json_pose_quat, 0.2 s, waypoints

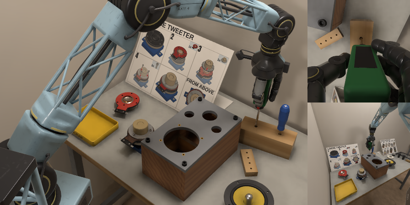R 667 -505 213, 1 0 -100, 98 -18 1, 36, tips 0 -23 177, 30 30 181, 0 36 179, -30 17 178. Camera -487 -548 1125, 72 26 -65, 33 -94 -2
{"arm": {"position": [0.667, -0.505, 0.213], "rotation": [0.002, 0.767, 0.642, 0.002], "gripper": 0.036, "thumb": [0.000, -0.023, 0.177], "index": [0.030, 0.030, 0.181], "middle": [0.000, 0.036, 0.179], "ring": [-0.030, 0.017, 0.178]}}

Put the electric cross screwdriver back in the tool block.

{"arm": {"position": [0.667, -0.506, 0.210], "gripper": 0.021, "thumb": [0.000, -0.003, 0.170], "index": [0.030, 0.015, 0.177], "middle": [0.000, 0.015, 0.173]}}
